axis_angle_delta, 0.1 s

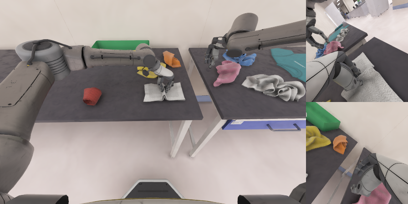R 730 -318 132, 0 0 -100, 100 1 0, 34, tips 14 26 134, 24 76 136, 7 76 135, -11 76 132. L 618 -72 31, -1 0 -100, -2 100 0, 5, tips 16 -34 135, 25 -53 135, 6 -56 137, -11 -51 131. Base. Head 0 49. Camera 134 -1 480, 66 0 -75, 0 -100 0

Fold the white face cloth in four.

right position: 0.0 0.0 0.0; gripper: 3.4; thumb: 0.0 0.0 0.0; index: 0.0 0.0 0.0; middle: 0.0 0.0 0.0; ring: 0.0 -0.1 0.0
left position: -0.1 0.1 3.3; rotation: -0.38 0.92 -0.12 0.1; gripper: 0.0; thumb: 0.7 -4.7 -2.3; index: -0.7 2.5 -1.4; middle: -0.1 1.7 -0.9; ring: 0.0 0.5 -0.2
base: 0.0 0.0 0.0
head: 0.1 0.0
